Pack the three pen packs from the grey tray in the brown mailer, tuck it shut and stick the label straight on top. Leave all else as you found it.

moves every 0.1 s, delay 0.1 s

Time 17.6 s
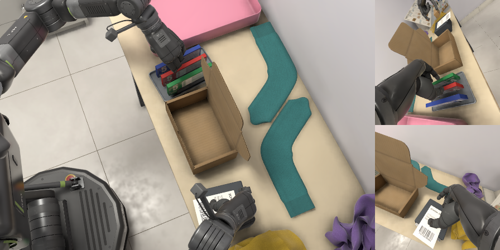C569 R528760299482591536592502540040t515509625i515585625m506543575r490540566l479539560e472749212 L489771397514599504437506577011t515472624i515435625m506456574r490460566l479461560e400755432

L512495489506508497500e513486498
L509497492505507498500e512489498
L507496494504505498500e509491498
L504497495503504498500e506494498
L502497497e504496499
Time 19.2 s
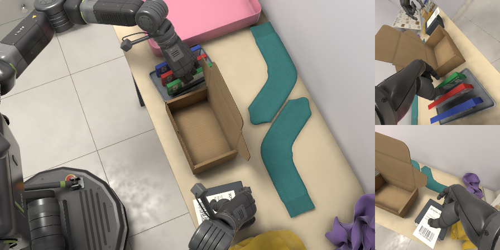C569 R528761299482591536592502540040t515509625i515585625m506543575r490540566l479539560e472749212 L499780393521597512450500587011t515472624i515435625m506456574r490460566l479461560e408752429

L500510500
hold
hold
Lt500498500i500502500
L499499499t500495500i500504500
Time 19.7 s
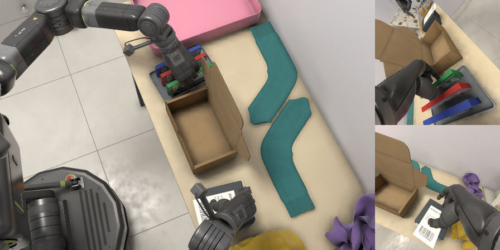C569 R527760299482591536592502540040t515509625i515585625m506543575r490540566l479539560e472749212 L499785393521597512450500587011t515472624i515435625m506456574r490460566l479461560e407754429

hold
Lt500496500i500504500
Lt500496500i500504500
Li500504500
Lt501500500i500501500
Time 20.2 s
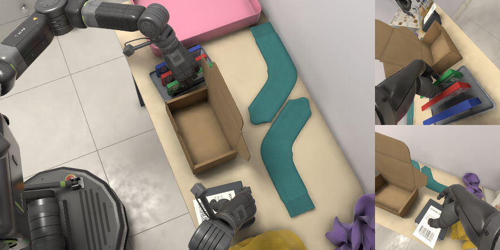C569 R528760299482591536592502540040t515509625i515585625m506543575r490540566l479539560e472749212 L499786393521597512450500587003t515466624i516440626m506456574r490460566l479461560e407754429

Lt501495498i501506498m500500499r500500499l500500499
Lt501489496i502511496m500500497r500500497l500500497
Lt501486495i502513495l501500497
Lm500500497r500500497
Lm500500497r500500497l501499497
Lm500500497
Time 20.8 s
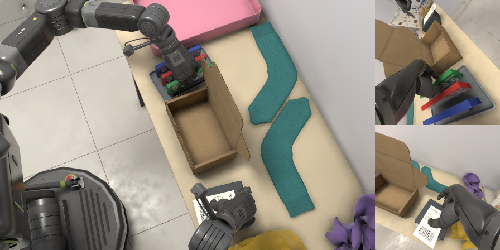C569 R528760299482591536592502540040t515509625i515585625m506543575r490540566l479539560e472749212 L499786393521597512450500587001t515465624i516442625m506456571r490460563l479461557e407754429

Lm500500497r500500497l500500498
Lm500500497r500500497l500500498
hold
L499492500m500500497r500499498l500499498
L499480500
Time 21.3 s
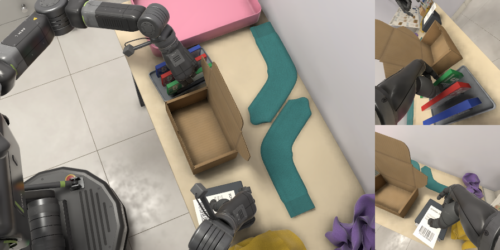C569 R528760299482591536592502540040t515509625i515585625m506543575r490540566l479539560e472749212 L499786393521597512450500587001t515465624i516442625m507456567r490460558l479460553e407754429

L493468498m500500497r500499498l500499498
L483463494500499500500e494484507
L473462489500496500500
L467463485500493500500i502513495r499498499l500499500
L475471482500489499500
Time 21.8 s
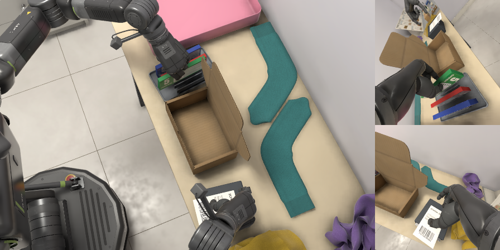C569 R527760299482591536592502540040t515509625i515585625m506543575r490540566l479539560e472749212 L492769391521597513447500585001t515465624i516442625m507455563r490459556l478459551e404748431

L493484481500484499500
L509494480499481499500
L515499479499480499500
L516500479499480498500
L515499480499480497500
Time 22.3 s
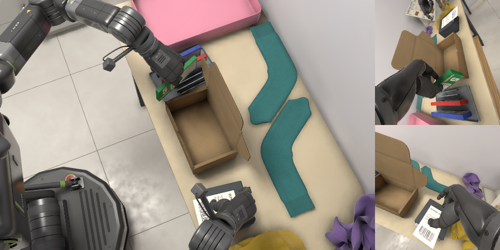C569 R528761299482591536592503540040t515509625i515585625m506543575r490540566l479539560e472749213 L492764381518597518424502565001t515465624i516442625m507455563r490457556l478458551e406745431

L515499480499480498500
L515499480500480498500
L516500480500480498500
L516500480500480497500
L515500481500480498500
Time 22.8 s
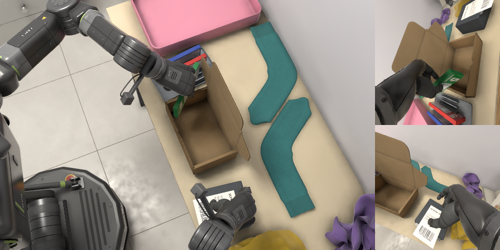C569 R528760299482591536592502540040t515509625i515585625m506543575r490540566l479539560e472749212 L499764373515596522408505538001t515465624i516442625m507455563r490457556l478458551e419746424

L515499481500480498500
L515499481499480498500e528496474
L516500480499480498500e528495472
L516500481500480497500
L516500481500480498500
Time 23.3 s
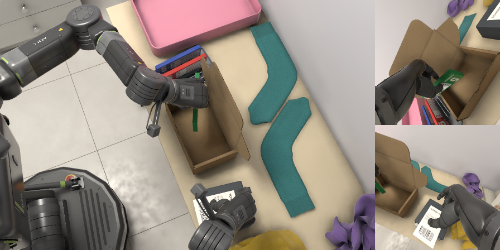C569 R528760299482591536592502540040t515509625i515585625m506543575r490540566l479539560e472749212 L508765362509596526400509500001t515465624i516442625m507455563r490457556l478458551e433744412

L515499481500481498500
L515499481500481498500
L513500484500483498500
L510500488500486498500
L506499493500491498500
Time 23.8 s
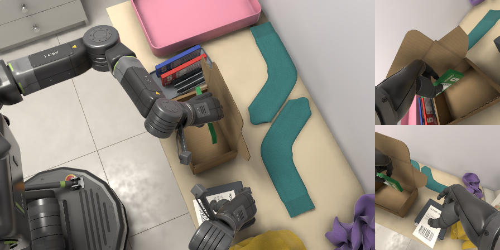C569 R528760299482591536592502540040t515509625i515585625m506543575r490540566l479539560e472749212 L516765353503596527406512467001t515465624i516442625m507455563r490457556l478458551e446743395

L502499497500496499500
hold
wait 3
L498499501
L498499502
hold
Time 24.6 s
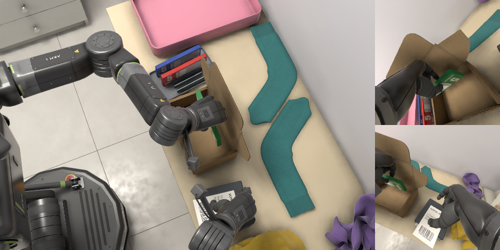C569 R528760299482591536592502540040t515509625i515585625m506543575r490540566l479539560e472749212 L518765351502596527408513462001t515465624i516442625m507455563r490457556l478458551e448743390

hold
hold
L500511501
L501523502
L501531502
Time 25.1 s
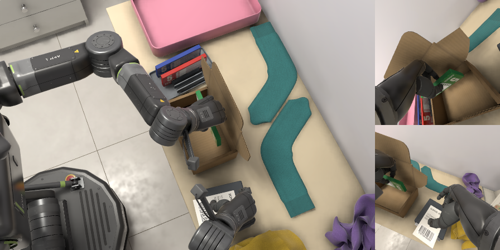C569 R528760299482591536592502540040t515509625i515585625m506543575r490540566l479539560e472749212 L518768352502596527408513462001t515465624i516442625m507455563r490457556l478458551e447744391

L501529502e497513502
L501526501
L501521501
L501517501
L501515501t501490497i501509497
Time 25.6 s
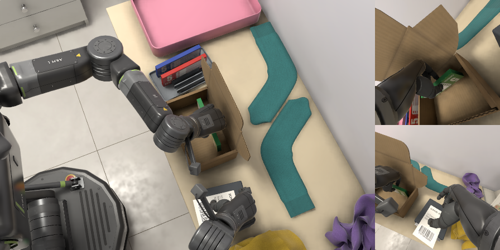C569 R528760299482591536592502540040t515509625i515585625m506543575r490540566l479539560e472749212 L519781352502596527408513462001t515465624i516442625m507455563r490457556l478458551e446751391

L500510501t500497499i500503499
Lt500501500i500499500
Li500499500
Lt500502500i500499500
Li500499500
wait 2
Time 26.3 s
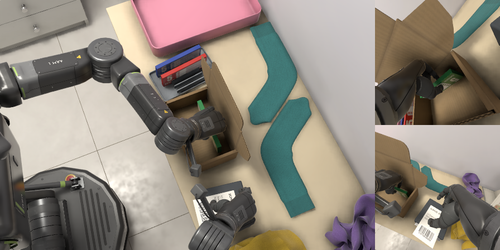C569 R528760299482591536592502540040t515509625i515585625m506543575r490540566l479539560e472749212 L519786352502596527408513462005t515467624i516439625m507456563r490457556l478458551e445753391

Li500499500m500500502r500501504l501502502
Lt500501500i499498500m500501507l500501503
Lr500503504l501502505
Lt501502501m500500503r500501505l500501504
Lt500501501m500500502r500501505
Lm499500502r500500504l500500502
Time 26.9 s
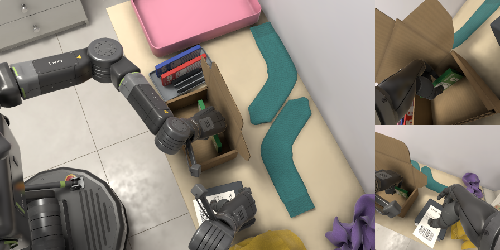C569 R528760299482591536592502540040t515509625i515585625m506543575r490540566l479539560e472749212 L519786352502596527408513462007t515469624i515437625m507457570r490460561l478460556e445753391

L498491500
L496481500t500501500i500499500m500500502l501500502
L492476503499503500500t500502500i500498500m500500502r500500501
L487480508499507501500m500500502
L482487514498512502500m500500502
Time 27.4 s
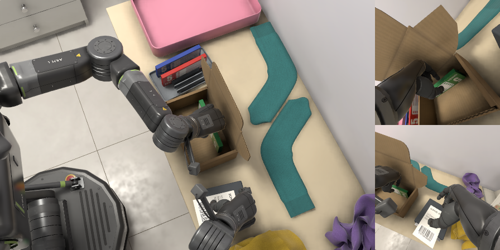C569 R528760299482591536592502540040t515509625i515585625m506543575r490540566l479539560e472749212 L518780352503596527408513464009t515470625i515436625m506457572r490460566l479460559e445751392

L479493518498516503500e479498535
L477497521497518503500e474499538
L476497520497518503500
L476498520497518503500
L476498520497519503500
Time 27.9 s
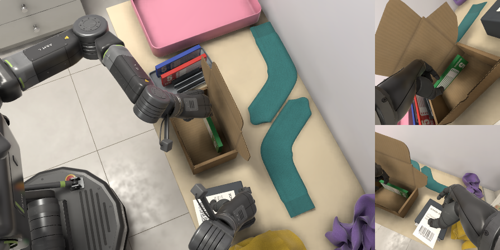C569 R528760299482591536592502540040t515509625i515585625m506543575r490540566l479539560e472749212 L508777361505597522401508489010t515471625i515435625m506457574r490460566l479460559e434750409

L477498521497519503500
L479497520497518503500
L481497521497518503500
L484498521497518503500
L488498523497518503500
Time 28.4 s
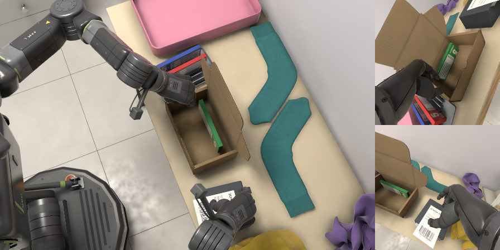C569 R527760299482591536592502540040t515509625i515585625m506543575r490540566l479539560e472749212 L497776371507599516402503522010t515471625i515435625m506457574r490460566l479460559e418750424

L492497524497518503500
L496497524497518503500
L499497525498519503500
L501498525498518503500
L502497526497518503500
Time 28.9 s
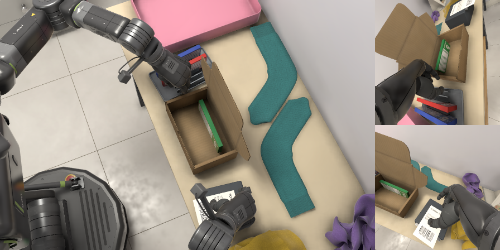C569 R527760299482591536592502540040t515509625i515585625m506543575r490540566l479539560e472749212 L494775383505599509415500552010t515471625i515435625m506457574r490460566l479460559e407749430

L502497526497518503500
L503497526498519502500
L503498525498519502500e510496496
L503498524498518503500
L502498520498515502500
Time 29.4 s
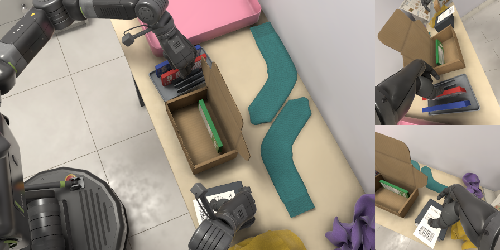C569 R527760299482591536592502540040t515509625i515585625m506543575r490540566l479539560e472749212 L495775396502600503436500577010t515471625i515435625m506457574r490460566l479460559e408748430

L501498515499512501500
L500498509499507501500
L499498503500503501500
L499498500
hold
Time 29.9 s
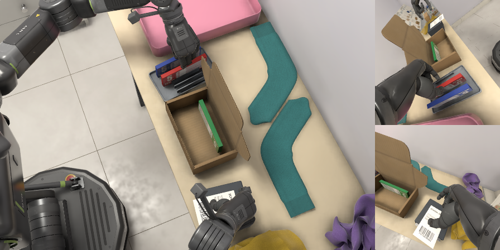C569 R528760299482591536592502540040t515509625i515585625m506543575r490540566l479539560e472749212 L496774403500600499450500587010t515471625i515435625m506457574r490460566l479460559e413747427

hold
hold
hold
L499499498
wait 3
L503507501
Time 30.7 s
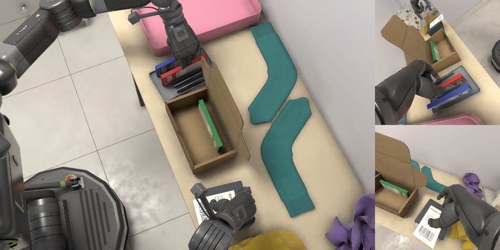C569 R528760299482591536592502540040t515509625i515585625m506543575r490540566l479539560e472749212 L496774403500600500450500587010t515471625i515435625m506457574r490460566l479460559e413747427

L507515502
L507519502
L504517502
L501516501
L500514500
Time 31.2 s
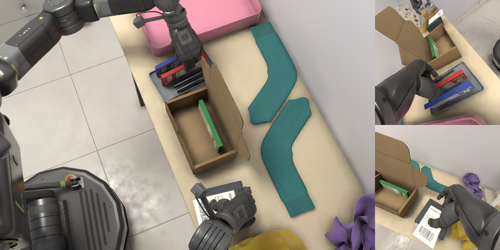C569 R528761299482591536592502540040t515509625i515585625m506543575r490540566l479539560e472749212 L499781404499600500450500587010t515471625i515435625m506457574r490460566l479460559e415749426

L499508499
hold
hold
Lt500496500i500503500
Lt500494500i500505500
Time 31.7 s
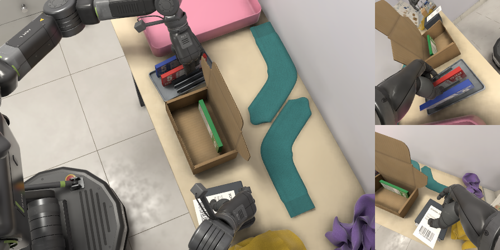C569 R528760299482591536592502540040t515509625i515585625m506543575r490540566l479539560e472749212 L499785404500600500450500587010t515471625i515435625m506457574r490460566l479460559e414751426

Lt500494500i500505500
Lt500494500i500505500
Lt500494500i500505500
Lt501496499i501504499
Lt501492497i501509497m500500498r500500498l500500499
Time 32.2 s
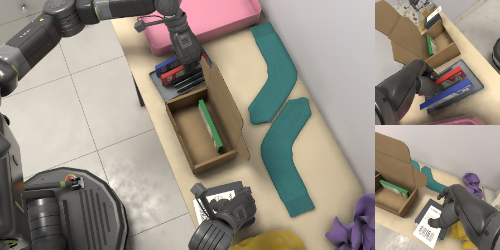C569 R528760299482591536592502540040t515509625i515585625m506543575r490540566l479539560e472749212 L499785404500600500450500587002t515465625i515440626m506457574r490460566l479460559e414751426

Lt502487494i503514494m500500497r500500497l500500497
Lt501485494m500500497
Lt501484495i502514495m500500497r500500497l501499498
Lm500500497r500500497l501499498
Lm500500497l501499498
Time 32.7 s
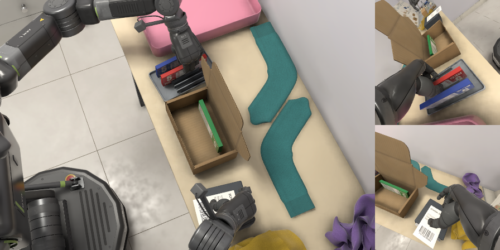C569 R528760299482591536592502540040t515509625i515585625m506543575r490540566l479539560e472749212 L499785404500600500450500587000t515464624i516441625m506457571r490460563l479460556e414751426

Lm500500497r500500497l500500498
hold
L499492500i503515495m500500497r500499497l500500498
L499480499
L498467497500497499500m500500497r500499498l500499498
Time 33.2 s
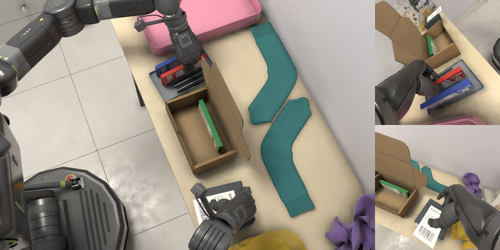C569 R528760299482591536592502540040t515509625i515585625m506543575r490540566l479539560e472749212 L499784404500600500450500587000t515463624i516441626m507456566r490460558l479459553e414751426

L496459494500493500500e497483505
L494458490500487500500
L495463484500483500500t503486495m500499499r500499499
L498474479500481499500
L502486477499480499500
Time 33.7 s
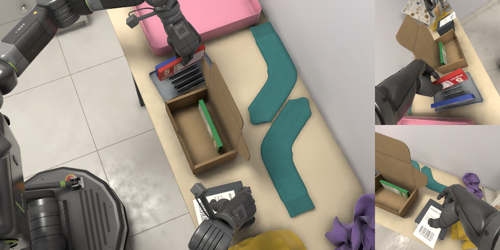C569 R527760299482591536592502540040t515509625i515585625m506543575r490540566l479539560e473749212 L497765399500600500434500576000t515463624i517441626m507456563r490458557l478458551e412744428

L505496475499480498500r499498499
L507500474499480498500
L506500474499480498500
L506499474499480499500
L506499473500480498500
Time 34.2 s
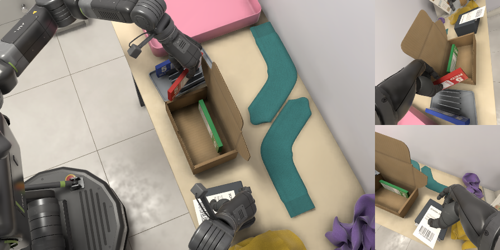C569 R528760299482591536592502540040t515509625i515585625m506543575r490540566l479539560e473749212 L500764388503600500414502551000t515463624i517441626m507455563r490457556l478458551e412743429

L507499473500480498500
L506500474499480498500
L506500474499480499500
L506500474500480499500
L506499474500480498500e523495483
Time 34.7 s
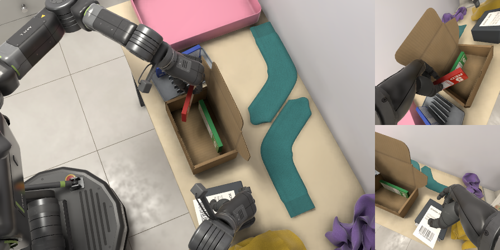C569 R528760299482591536592502540040t515509625i515585625m506543575r490540566l479539560e473749212 L504765373505600500401505514000t515463624i517441626m507455563r490457556l478458551e419743425

L506500474500480498500
L506500474499480498500
L507500474499480499500
L507500475500480499500
L505499477500482499500
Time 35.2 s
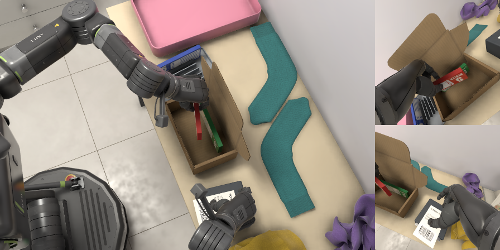C569 R528760299482591536592502540040t515509625i515585625m506543575r490540566l479539560e472749212 L508765361508600502402508482000t515463624i517441626m507455563r490457556l478458551e431742415

L503500482500486499500t503486495
L502499489500491499500
hold
hold
hold
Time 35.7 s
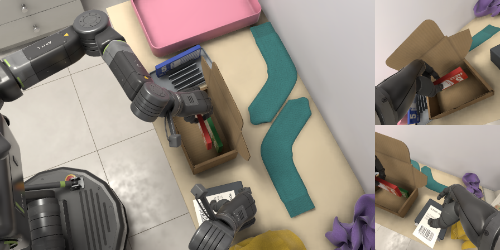C569 R528760299482591536592502540040t515509625i515585625m506543575r490540566l479539560e472749212 L510765353509600503408509462000t516463624i517441626m507455563r490457556l478458551e439741405

hold
hold
L499499501
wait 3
L500511501500499500500
L501523501500498500500
L501531502500498500500e498514500
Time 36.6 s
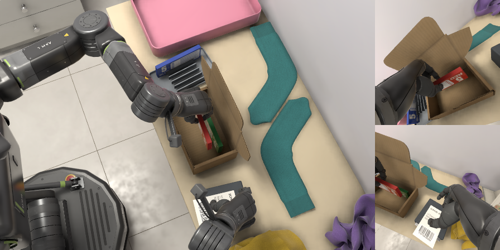C569 R528760299482591536592502540040t515509625i515585625m506543575r490540566l479539560e472749212 L510768354508600504408509461000t516463624i517441626m507455563r490457556l478458551e439742405

L502530501500498499500e497513501
L501526501500498499500t504486495
L501520501
L500517501
L500516501t502489497i501511496
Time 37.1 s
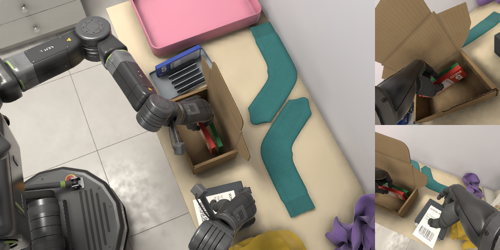C569 R528760299482591536592502540040t515509625i515585625m506543575r490540566l479539560e472749212 L512782354509600504409510459000t517463624i517441626m507455563r490457556l478458551e438749405

L500510501t500496499i500504499
Lt499500500i500499500
Lt499501500i500499500
Lt499502500i500499500
Lt500503500i500498500
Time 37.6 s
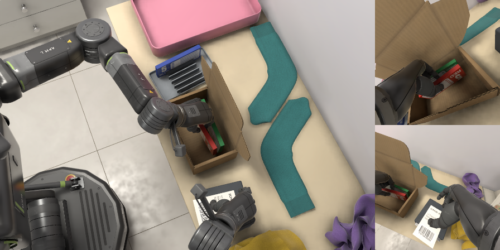C569 R528760299482591536592502540040t515509625i515585625m506543575r490540566l479539560e472749212 L512786354509600504410510459003t517465625i517439626m507455563r490457556l478458551e437751405

Lt500504500i500497500
Lm500500501
Lt499502500i499500500m500501505r500502504l500501502
Lm500500506r500501504l501503503
Lm500500503r500502507l501502505
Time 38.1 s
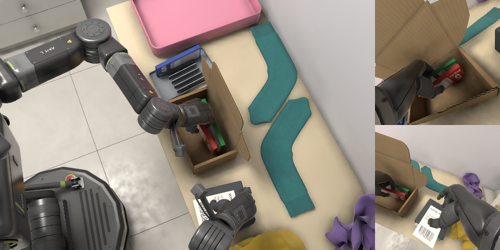C569 R528760299482591536592502540040t515509625i515585625m506543575r490540566l479539560e472749212 L512786354509600504409510459008t516469625i516436626m507456566r490458558l478459552e437751405

Lm500500502l500501503
Lm500500502r500502503l500500502
Lr500500502l501500502
Lm500500502l501500502
Lm499500502
L498493501
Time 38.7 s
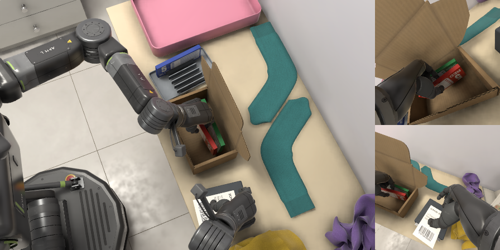C569 R528760299482591536592502540040t515509625i515585625m506543575r490540566l479539560e472749212 L512786354509600504409510459008t516469625i516437626m507456571r490459564l479461558e437751405

L497483500m500500502
L495477503500502500500t499502499i499498499
L492479508500507501500m500500502r500501501l500500501
L489486515500512501500t499502500
L486492520500516501500e477494527
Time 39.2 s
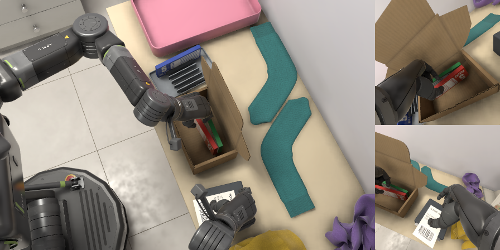C569 R528760299482591536592502540040t515509625i515585625m506543575r490540566l479539560e472749212 L510778356508600504407509465010t515471624i515436625m506456574r490460565l478461559e436748407

L485496523500518501500
L484497524500519501500
L484498524500519501500
L484497524500519501500
L485497524500519502500
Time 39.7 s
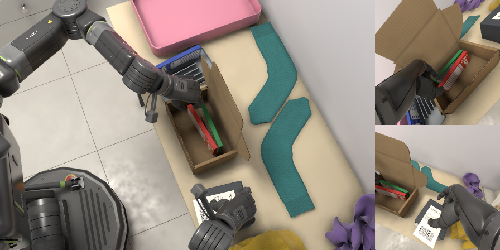C569 R528760299482591536592502540040t515509625i515585625m506543575r490540566l479539560e472749212 L502777368508600502400508496011t515472625i515435625m506456574r490460566l478461559e422747421

L485498524500518502500
L487498524501518501500
L488498524501519501500
L490497524500519501500
L491498525500519501500
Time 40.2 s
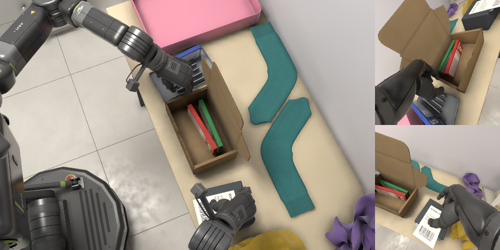C569 R527760299482591536592502540040t515509625i515585625m506543575r490540566l479539560e472749212 L496776380505600501404505529011t515472625i515435625m506456574r490460566l478461559e408745430

L493498526500519501500
L495497526501519501500
L497497526501519502500e497496502
L498497525501518501500
L498497526501519501500
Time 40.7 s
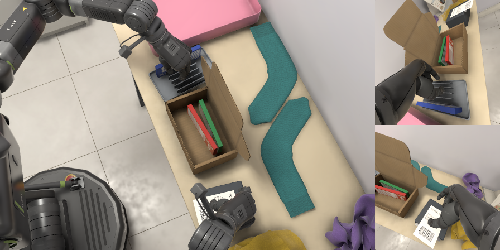C569 R527760299482591536592502540040t515509625i515585625m506543575r490540566l479539560e472749212 L493775393503600500419502559011t515472625i515435625m506456574r490460566l478461559e402744433

L497497526501519501500
L497498526501519501500
L497498525501518501500
L498498521500516501500
L498498516500513501500
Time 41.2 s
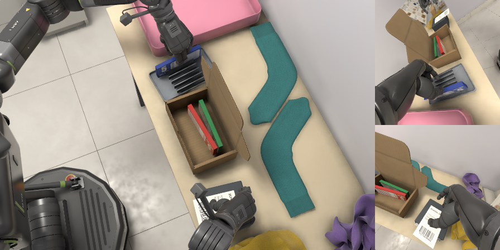C569 R527760299482591536592502540040t515509625i515585625m506543575r490540566l479539560e472749212 L492775407501600500442501581011t515472625i515435625m506456574r490460566l478461559e405744432

L498498510501508501500
L499498504
L499498500501501500500
hold
L499499499500500500500
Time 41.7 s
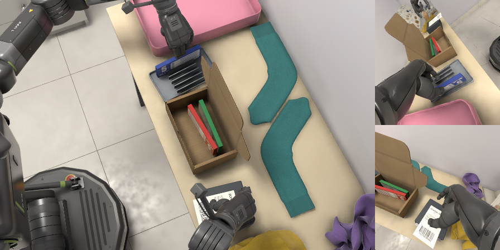C569 R527760299482591536592502540040t515509625i515585625m506543575r490540566l479539560e472749212 L492774411500600500450500587011t515472625i515435625m506456574r490460566l478461559e408743431

L500500500
L503507501
L506515502
L506519502
L505518502
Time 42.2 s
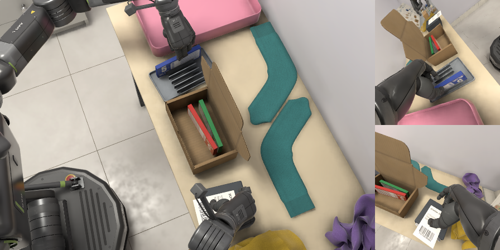C569 R527760299482591536592502540040t515509625i515585625m506543575r490540566l479539560e472749212 L493779411500600500450500587011t515472625i515435625m506456574r490460566l478461559e409745430

L502516500
L500514500
L499507500
hold
L499499499
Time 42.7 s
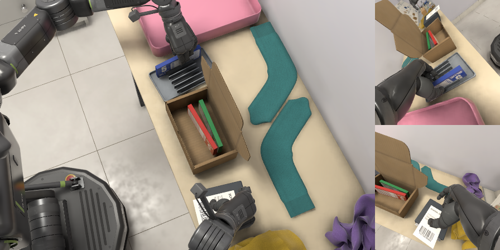C569 R527760299482591536592502540040t515509625i515585625m506543575r490540566l479539560e472749212 L494786412500600500450500587011t515472625i515435625m506456574r490460566l478461559e410748429

Lt500494500i500504501
hold
Lt500494500i501505500
Lt500495500i501508500
Lt500495500
Lt500496499i500505498
